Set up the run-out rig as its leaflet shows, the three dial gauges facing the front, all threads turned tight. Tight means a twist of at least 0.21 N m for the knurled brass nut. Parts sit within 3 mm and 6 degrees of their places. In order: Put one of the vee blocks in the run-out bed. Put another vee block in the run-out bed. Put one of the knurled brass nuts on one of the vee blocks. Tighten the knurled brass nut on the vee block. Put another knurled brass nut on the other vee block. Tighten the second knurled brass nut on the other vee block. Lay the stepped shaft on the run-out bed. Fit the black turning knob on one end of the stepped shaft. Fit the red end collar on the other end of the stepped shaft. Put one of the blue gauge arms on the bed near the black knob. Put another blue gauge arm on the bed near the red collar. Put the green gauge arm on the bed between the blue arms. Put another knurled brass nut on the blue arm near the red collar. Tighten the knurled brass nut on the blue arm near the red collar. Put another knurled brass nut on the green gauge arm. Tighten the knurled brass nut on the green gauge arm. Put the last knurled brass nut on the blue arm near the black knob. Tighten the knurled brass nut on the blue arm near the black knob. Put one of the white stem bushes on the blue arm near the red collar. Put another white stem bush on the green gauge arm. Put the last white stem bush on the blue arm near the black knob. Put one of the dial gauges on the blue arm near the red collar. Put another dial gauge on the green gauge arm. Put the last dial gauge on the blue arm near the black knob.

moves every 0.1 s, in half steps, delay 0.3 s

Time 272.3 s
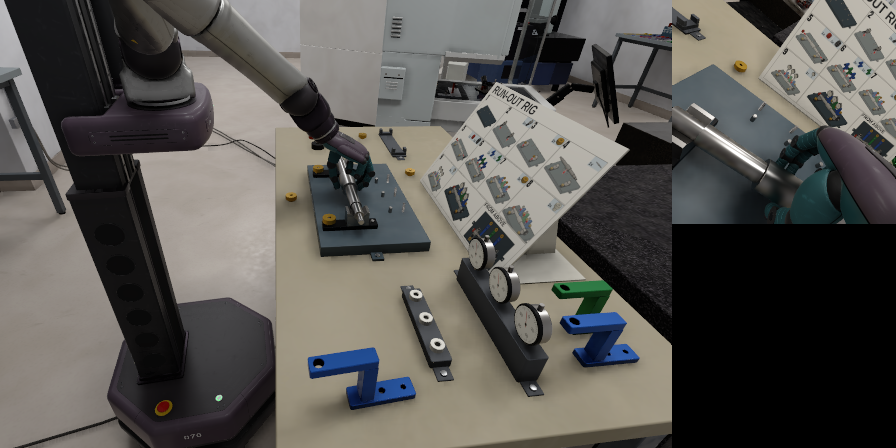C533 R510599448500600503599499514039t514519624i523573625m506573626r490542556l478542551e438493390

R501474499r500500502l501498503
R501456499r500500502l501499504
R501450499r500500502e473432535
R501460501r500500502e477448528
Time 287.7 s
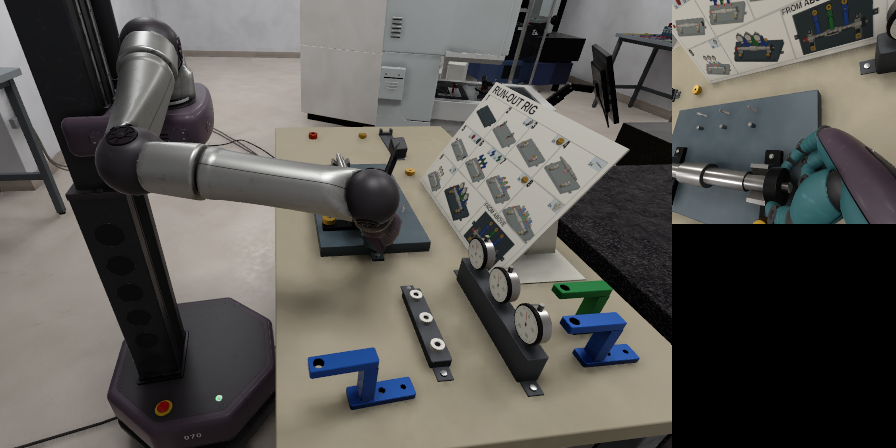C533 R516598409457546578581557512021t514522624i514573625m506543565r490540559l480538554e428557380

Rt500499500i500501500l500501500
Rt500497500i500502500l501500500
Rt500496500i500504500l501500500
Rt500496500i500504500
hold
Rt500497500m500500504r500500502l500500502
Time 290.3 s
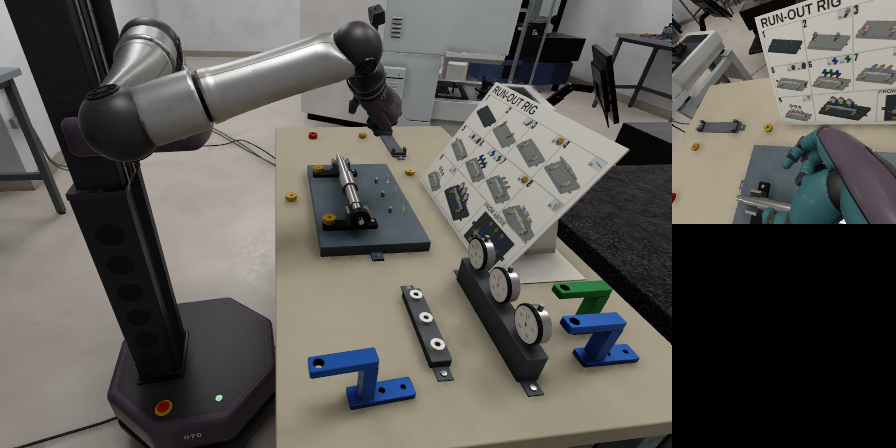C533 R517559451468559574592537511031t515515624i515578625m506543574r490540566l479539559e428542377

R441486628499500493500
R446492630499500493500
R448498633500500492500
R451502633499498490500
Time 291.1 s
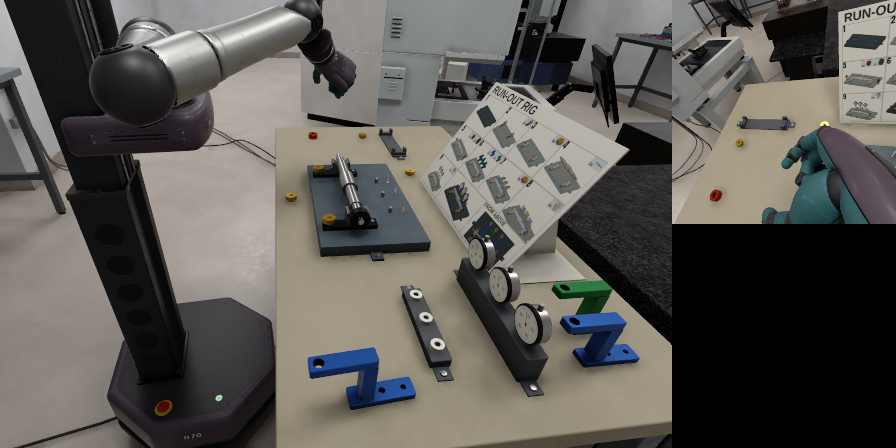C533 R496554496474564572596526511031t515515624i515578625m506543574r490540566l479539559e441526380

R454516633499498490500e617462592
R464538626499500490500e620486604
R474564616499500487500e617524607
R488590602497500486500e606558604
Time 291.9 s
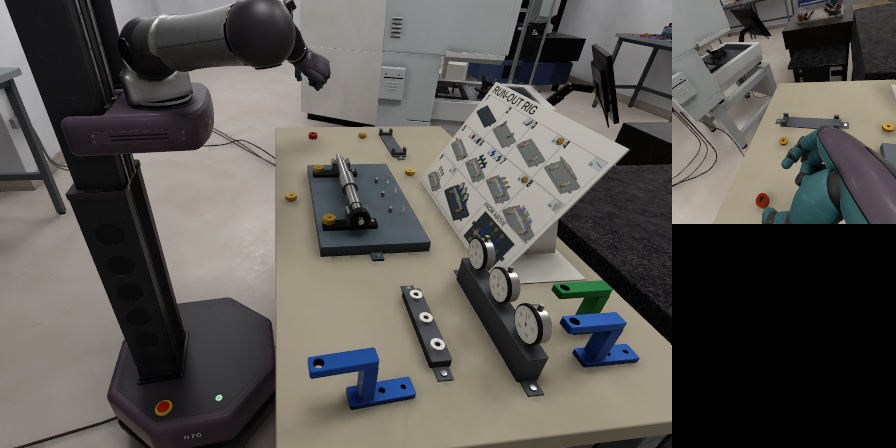C533 R483564536481569570598515512031t515515624i515578625m506543574r490540566l479539559e476518408

R504618578497500483500e535604589
R503610565497500486500e521594575
R501598550e508582554
R501570527497500494500e500556528
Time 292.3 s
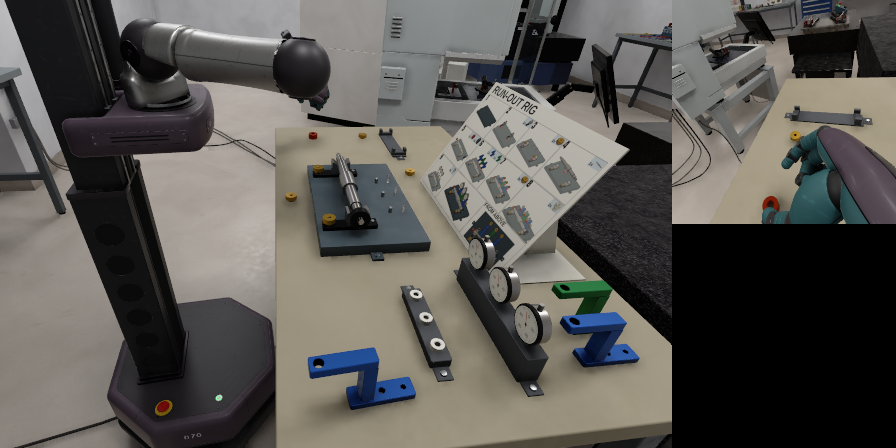C533 R484585551487572569599505513031t515515624i515578625m506543574r490540566l479539559e489539429

R501540513e499528510
hold
hold
hold
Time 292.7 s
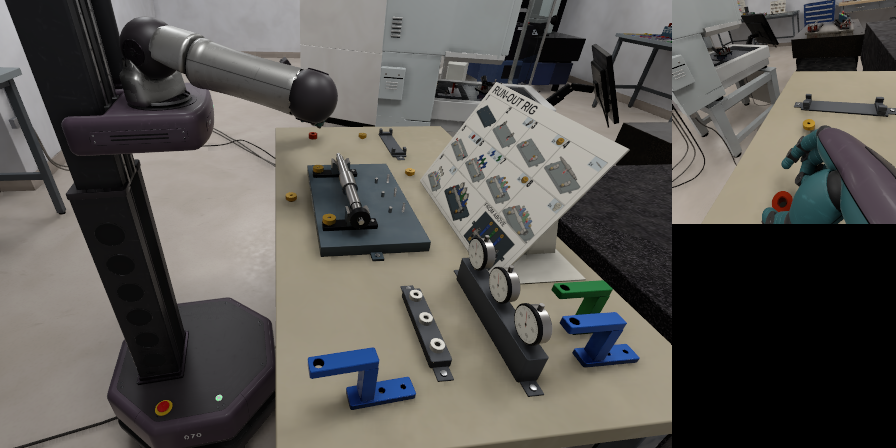C533 R484599558491573568599500513031t515515624i515578625m506543574r490540566l479539559e490549437

R503502503
hold
hold
R506504503
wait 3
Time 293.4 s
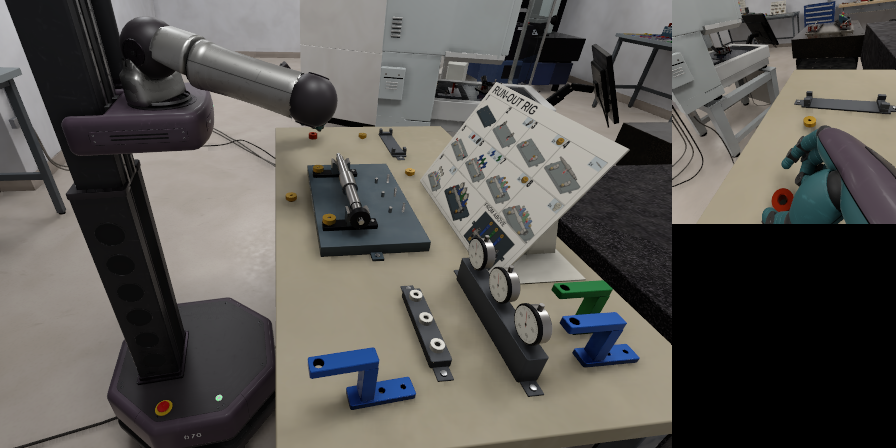C533 R484601559491573567599500513031t515515624i515578625m506543574r490540566l479539559e490550437

R500524500t500502500i500498500
R499548501t500505500i500495500
R499560501e489544494
R499554501t500500501i500499500
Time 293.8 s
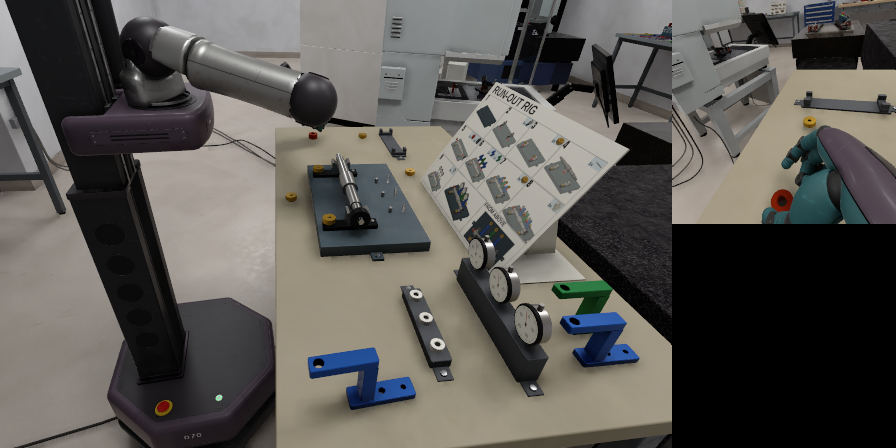C533 R485601559491573567599500513031t515515624i515578625m506543574r490540566l479539559e490550437

R501536501t500510499i501490499m500500499r500500499
Rt500502500i500498500m500501500r500500501
Rt501515497i502485497m500500498r500500499l500500499
Rt500497501i500504501m500500501r500500501l500500501
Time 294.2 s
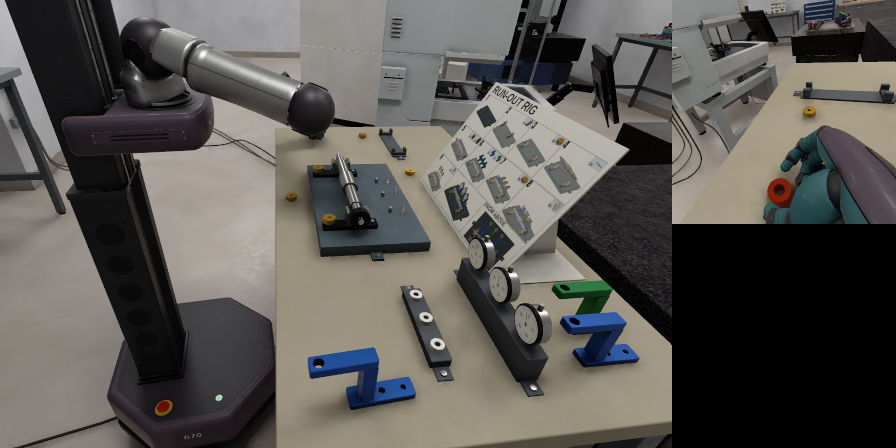C533 R484609559491573567599500513025t515519624i515574625m506543574r490540566l479539559e489555437

Rt500496501
Rt500494501i499507501m500500501
Rt500504500i499496500
Rt500506500
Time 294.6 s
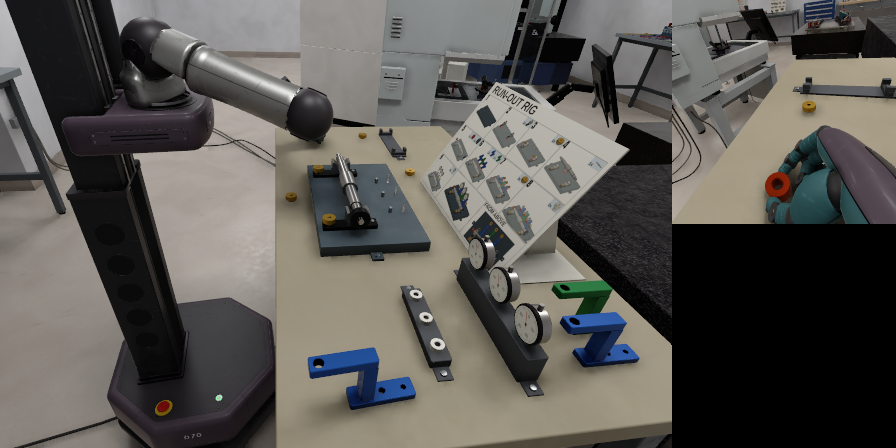C533 R484611558491573567599500513015t515526624i516567624m506543573r491540565l478539559e488557437

hold
Rt500505500i500494500
Rt500503499i501496499l500500499
Rt501511497i502489497m500500498r500500498l500500498
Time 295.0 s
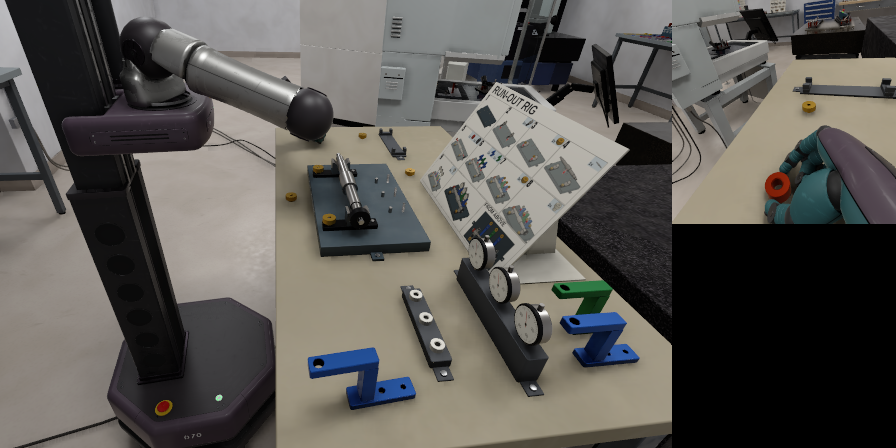C533 R484611558491573567599500513015t515526625i515569626m506543574r490540566l478539560e488557437

Rt502518494i503482494m500500497r500500497l501500497
Rt502520494i503481494m500500497
Rt502520494i503481494m500500497r500500497l501501497
Rm500500497r500500497
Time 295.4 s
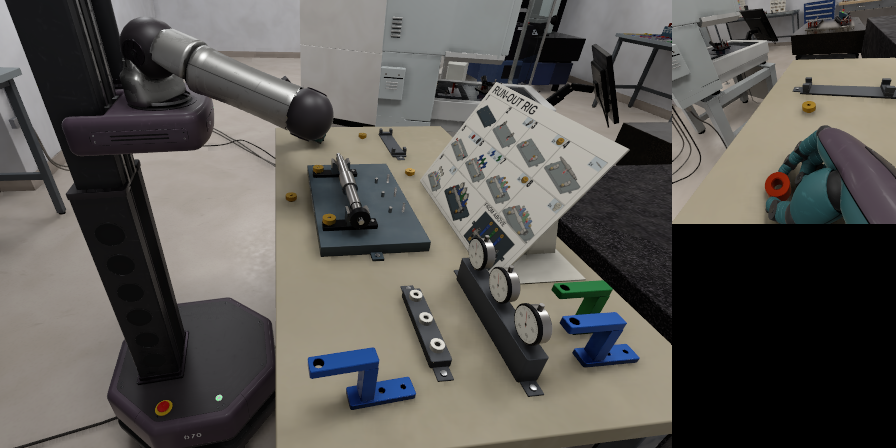C533 R484611558491573567599500513014t515527624i515567625m507543574r490540566l478539559e488557437

Rm500500497l500500498
Rm500500497r499500497l500500498
hold
Rm500500497r500500497l500501498
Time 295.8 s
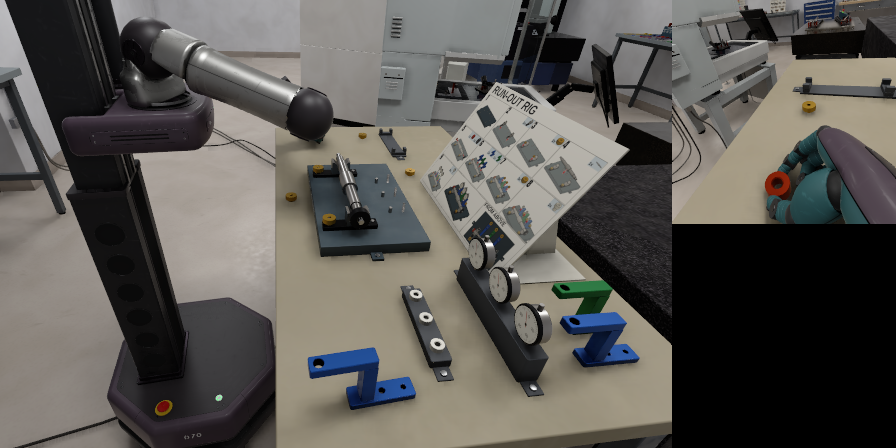C533 R484611558491573567599500513012t515528624i516566625m507543570r491540562l479540556e488557437

hold
Rm500500497r500501498l500501498
hold
hold
R500504503t503519494m500501499r500501499l501499501
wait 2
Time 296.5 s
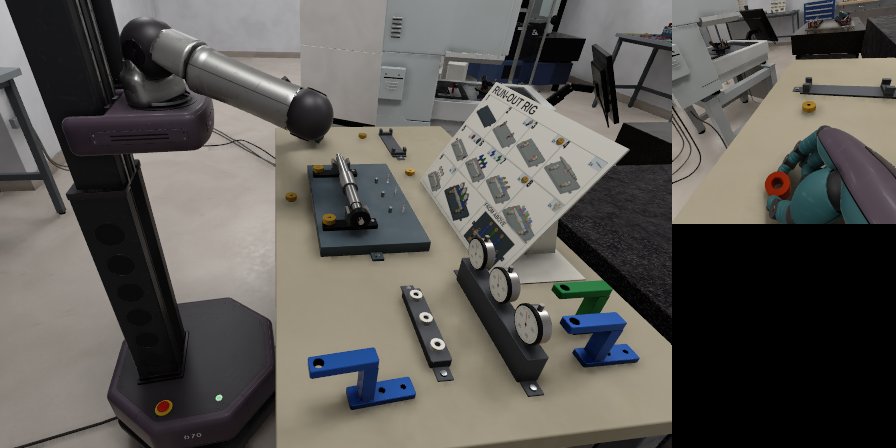C533 R484611558491573567599500513012t515528624i516566625m507543564r490541557l478541552e488557437

R501502501l501499501
hold
Rl501499501
hold
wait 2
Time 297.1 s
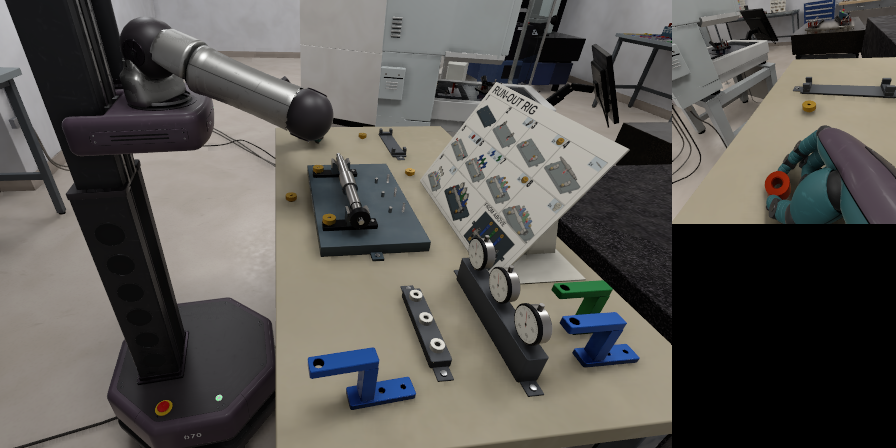C533 R484611558491573567599500513012t516528624i516567625m507544563r490542557l479539553e488557437

R503482497496500501500
R507464490490498501500
R511458475479494504500
R517470463466488505500
R521482453458486508500e514368500
R521488451455486508500e506366506
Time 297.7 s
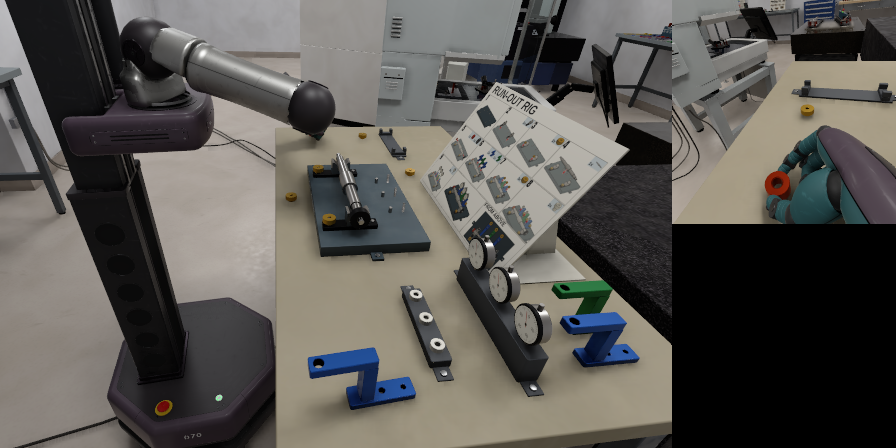C533 R485608557491575565599500514012t516528624i516567625m507544563r490542557l479539553e489553437

R523490449453486510500e499376507
R523490449453486510500
R524490451453486510500
R521492451453486510500
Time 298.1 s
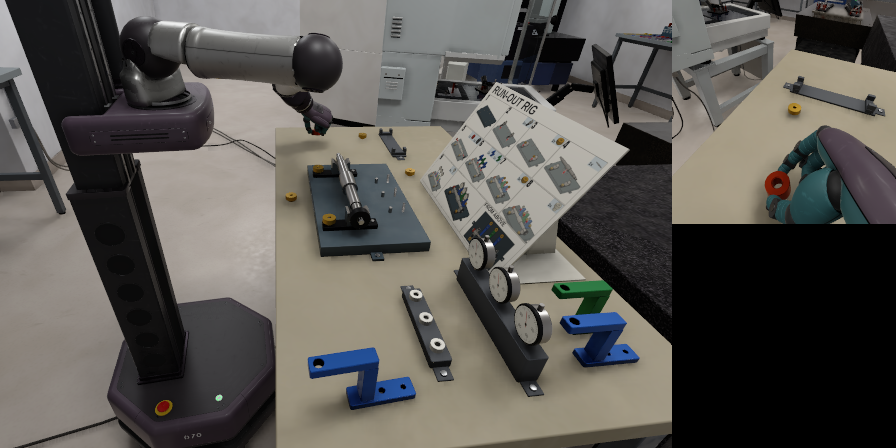C533 R487605548483588545598509520012t516528624i516567625m507544563r490542557l479539553e492533437

R523492452453486510500e487422524
R521494451452486508500e490442521
R521494451453484507500e491454523
R521494451455484508500e491460525
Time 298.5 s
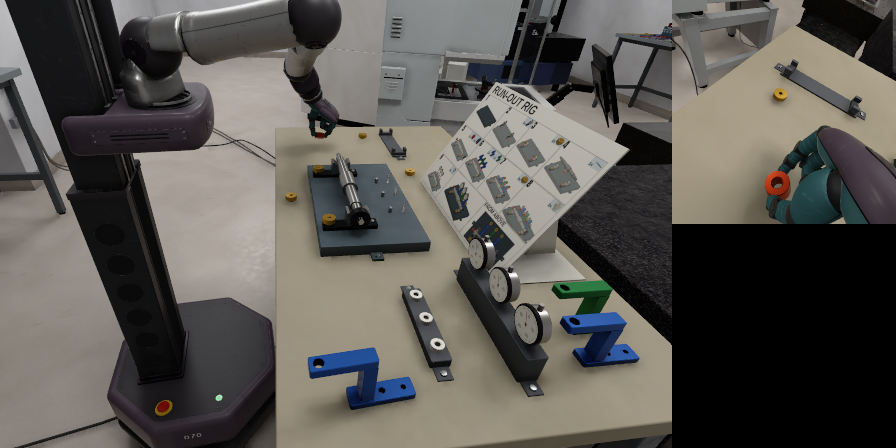C533 R491603537475596515595521524012t516528624i516567625m507544563r490542557l479539553e490511442

R521494451453486510500e494468528
R521496451453486510500
R520496452452486508500
R521496451453486507500
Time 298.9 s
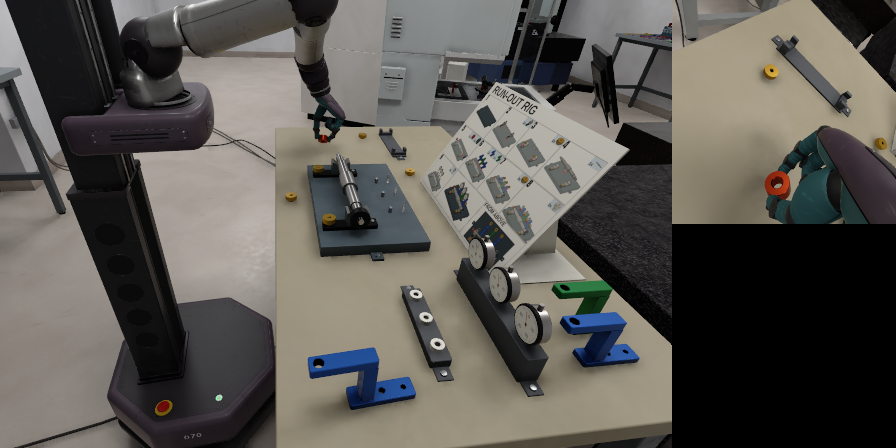C533 R495602527470595487591532525012t516528624i516567625m507544563r490542557l479539553e489504446

R521496451453486507500
R521498451455486508500
R521498451453486510500
R520498449453486510500
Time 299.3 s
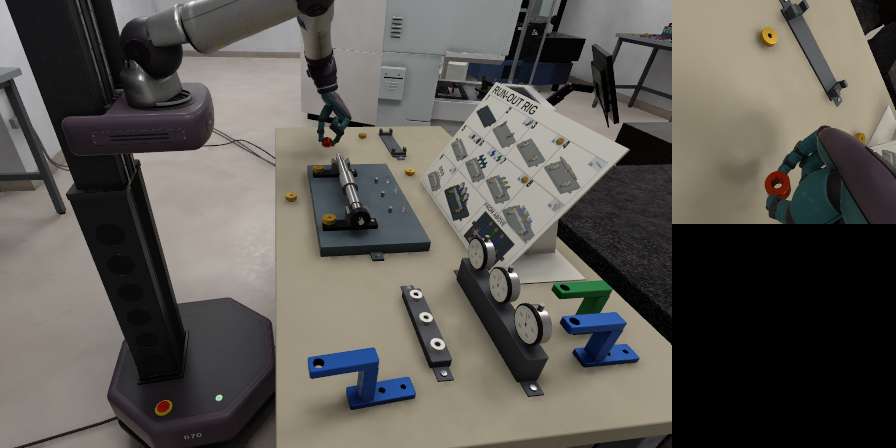C533 R497600519469587463588541523012t516528624i516567625m507544563r490542557l479539553e489502451

R520500449452486508500
R520500446456486507500
R519500445463488505500
R516500442473492504500e500498492
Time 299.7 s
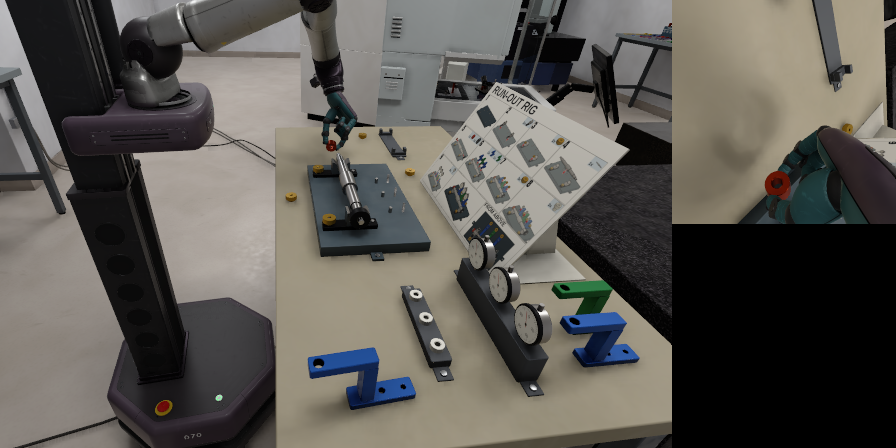C533 R501599509468572439584552517012t516528624i516567625m507544563r490542557l479539553e489501458

R510502456
R507502476493498501500
hold
hold
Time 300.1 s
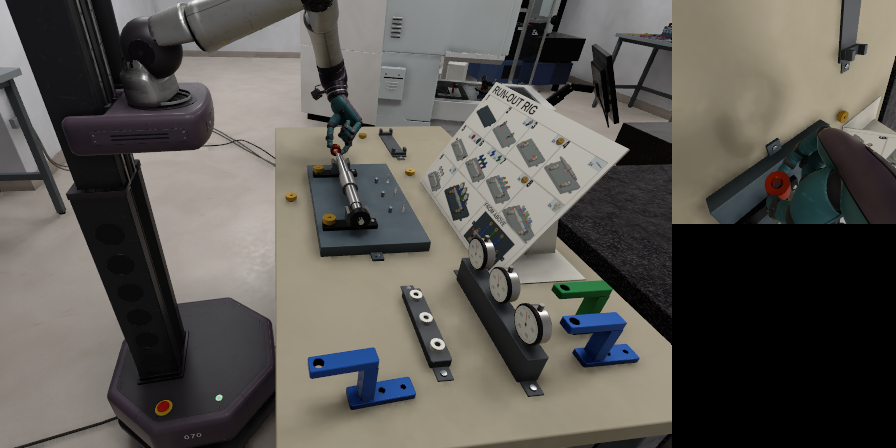C533 R504598497471557423581557511012t516528624i516567625m507544563r490542557l479539553e489501461

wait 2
R501502499
R504502493
R506502489
R507502487
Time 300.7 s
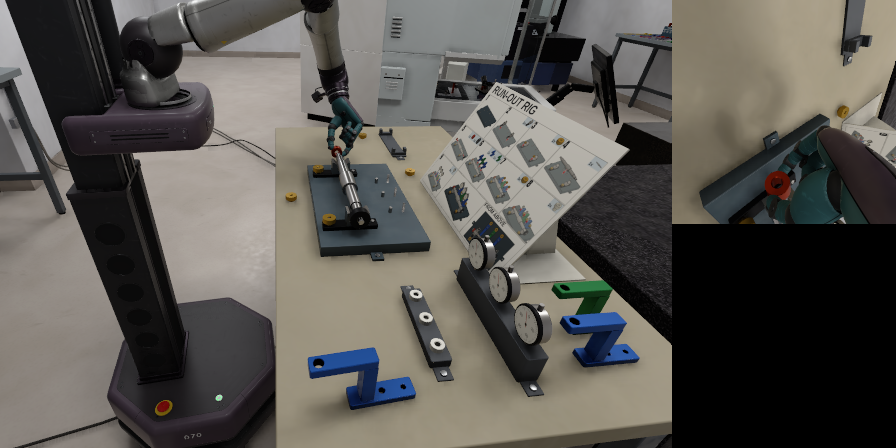C533 R504598496471556422581558511012t516528624i516567625m507544563r490542557l479539553e489501460

R506502489500502500500
R504502487
R503502489
R503500489
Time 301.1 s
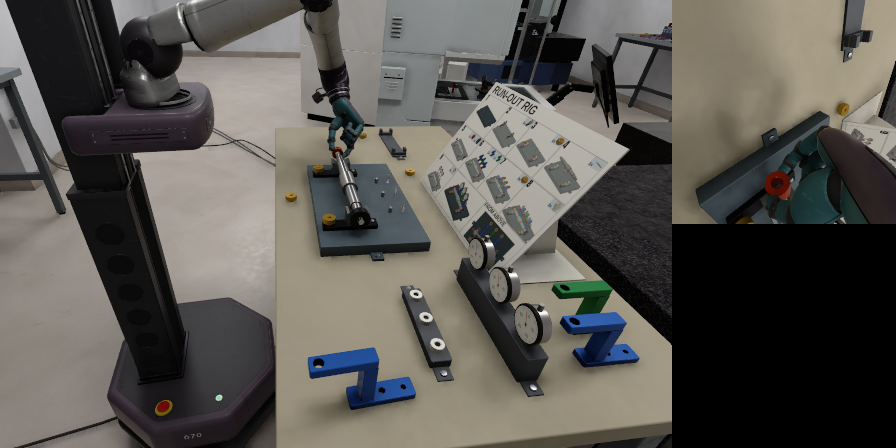C533 R505598494471556422581558511012t516528624i516567625m507544563r490542557l479539553e489501458

R504500487
R504502487
R504502487
R503502489
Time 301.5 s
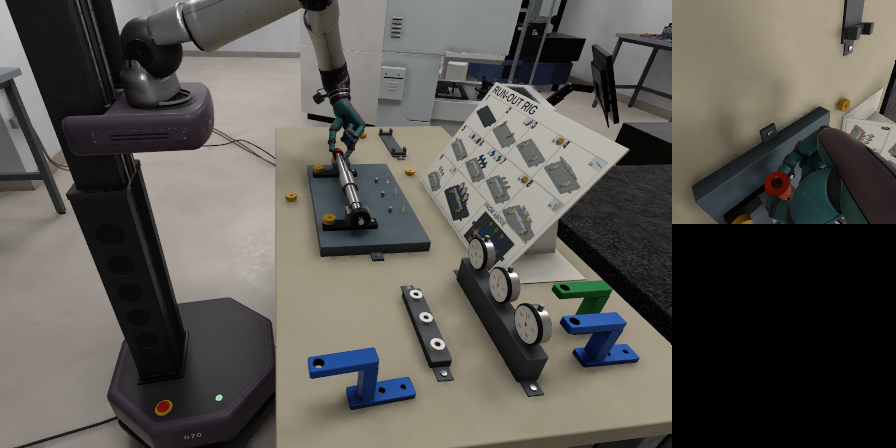C533 R505598492470556423581557511012t516528624i516567625m507544563r490542557l479539553e489500457

R504502487
R504504487
R504504487
R504502487
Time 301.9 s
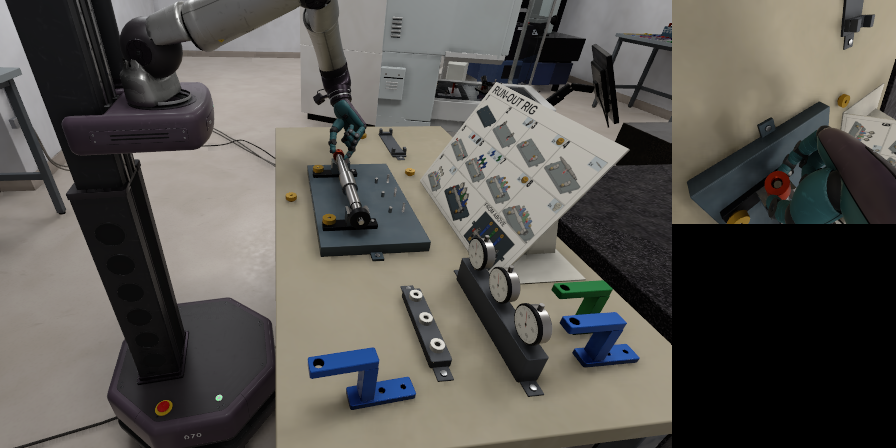C533 R505598489470556423581557510012t516528624i516567625m507544563r490542557l479539553e488499455

R504502487
R503502489
hold
hold
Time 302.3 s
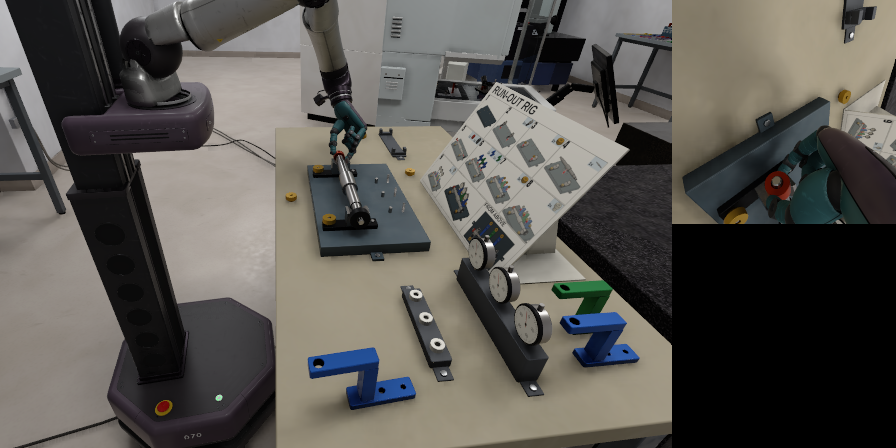C533 R506598487470556423581557510012t516528624i516566625m507544563r490542557l479539553e488499453

R501502499500500500500t502518494i502482494l500499501
Rt501509498i501491498
Rt500499500i500501500l500501500
Rt500498500i500502500l500501500
Rt500496500i500504500
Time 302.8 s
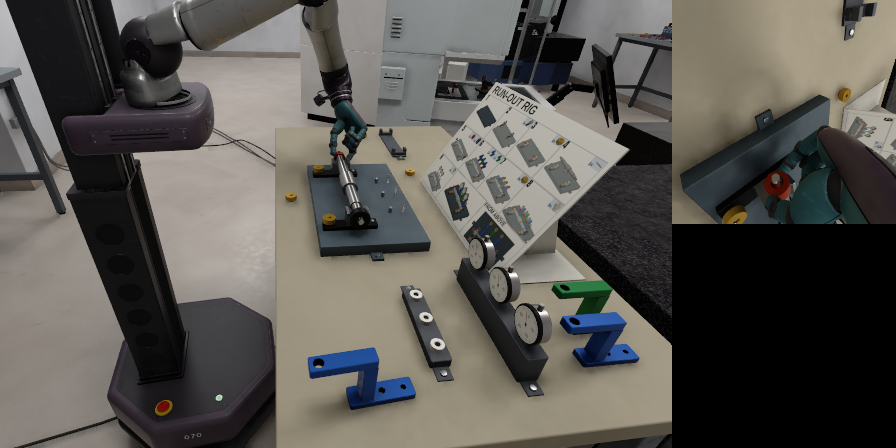C533 R506598486471556423581557511013t516528624i517567625m507544563r490542557l479538554e488498452

Rt500496500i500504500
Rl501500500
Rt499497500i499501500m500499505r500498503l501500502
Ri499501500m500500506r500499506l501499503
R506498511m500500506l500501504
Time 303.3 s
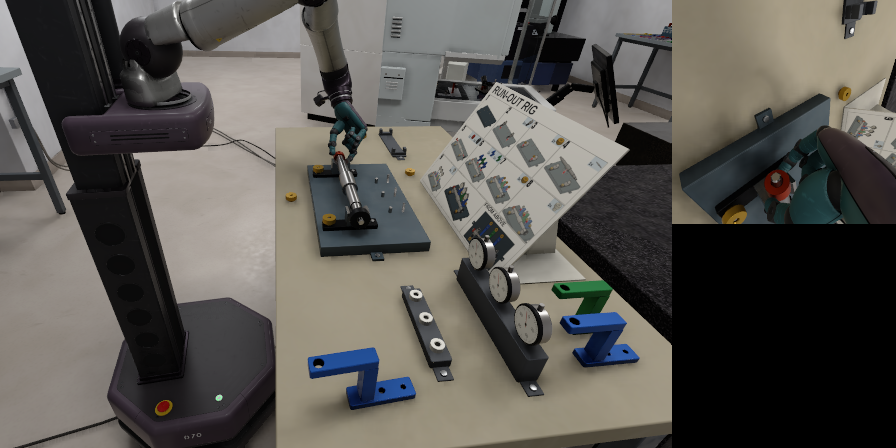C533 R506598485470556423581557511019t516524624i517571625m507544563r490542557l478539554e488498452

R510488524m500500506r500500503l500500503
R513480535m500499505r500500502l500500503
R514476540r500500502l500500502
R510482533
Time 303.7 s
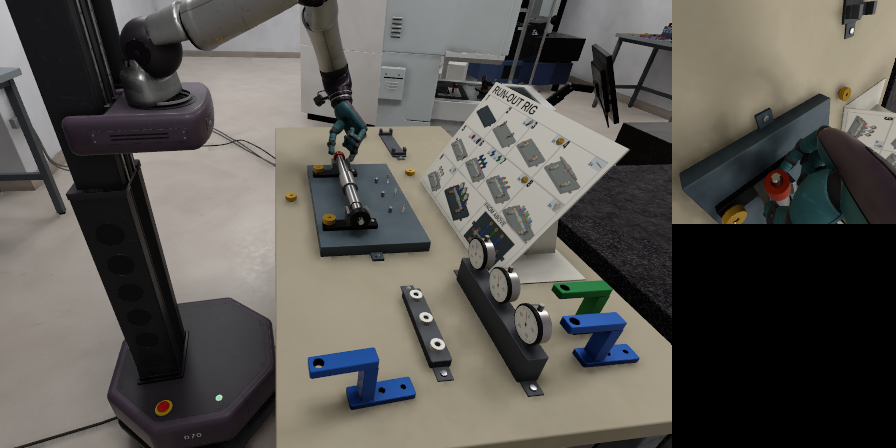C533 R506598486470556423581557511022t516521624i516573625m507544569r490541562l479539557e488498453

R508490520r500500502
hold
hold
hold
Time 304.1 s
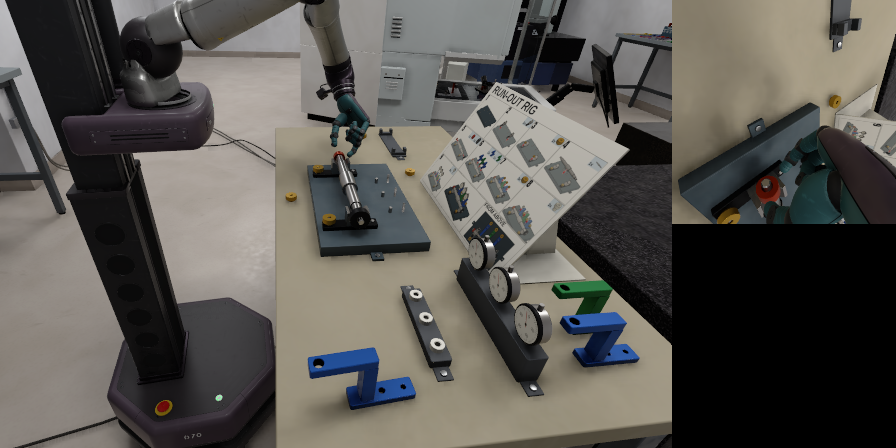C533 R508594491470556423581557511022t516521624i516573625m507543574r490540564l479539559e488498456

hold
Rt499495501i500506501m499500506
Rt499485502i502517502m498507526
Rt500474500i504525500m498532545
Rt500472498i506525498m498556543
Ri506517497m500550525
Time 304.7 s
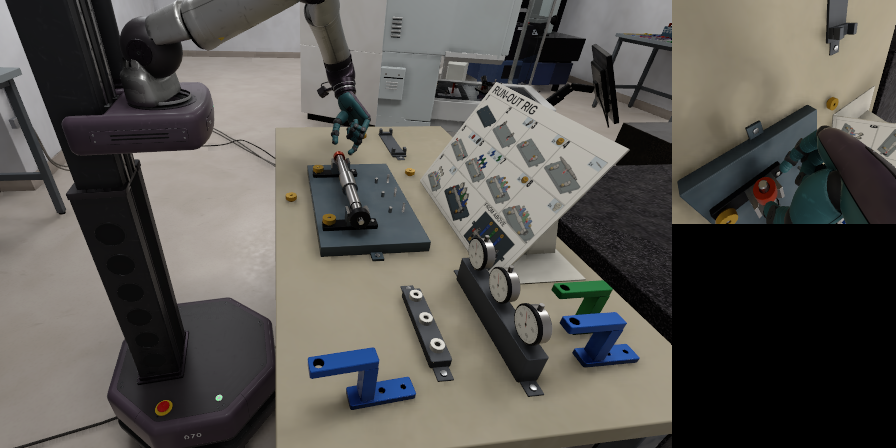C533 R508594492470556423581557511023t515520624i516574626m506543575r490540565l479539559e488498456

Rm503532505
Rm502515500
hold
R501494501t500506501i501494501m501491500
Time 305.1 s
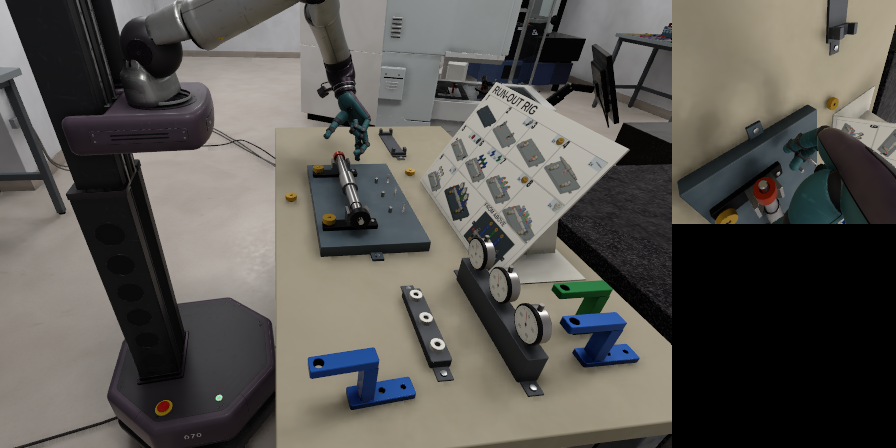C533 R508594492470556423581557511092t515491624i521603625m504591626r490540565l479539559e488498456

R501468499501502499500t500511501i501488501
R503442486503508497500t500515501i500487501m500489500
R504438451507518493500t500513500i500489500m500488500e465448433
R506454410511530489500t500512500i500489500m500488500e455448404
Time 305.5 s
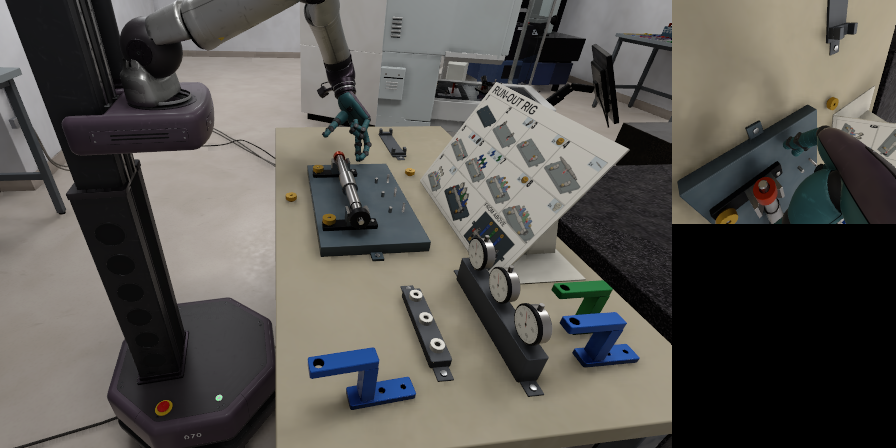C533 R508594492470556423581557511096t515489623i523604625m506603626r490540565l479539559e488498456

R506476378514538486500t500513500i500489500m500488500e447454384
R506488364514540483500t500513500i500489500m500488500e437456382
R506494361516540482500t500511500i500489500m500488500
R506496361514540480500t500509500i500488500m500490500
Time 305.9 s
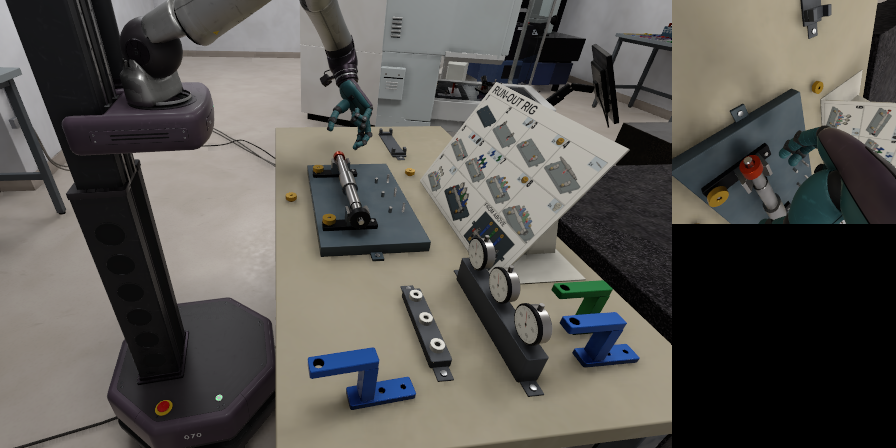C533 R508584485466560428584554506066t515506624i524588626m506586625r490540565l479539559e483490448

R505496360513540482500t500503500i500494500m500495500
R505498360513540482500t500503500i500495500m500497500
R505498360514540483500t500499500i500498500m500499500e413478412
R506496359514540483500t501511497i499493498m500494498r500500499l500500499e411484416
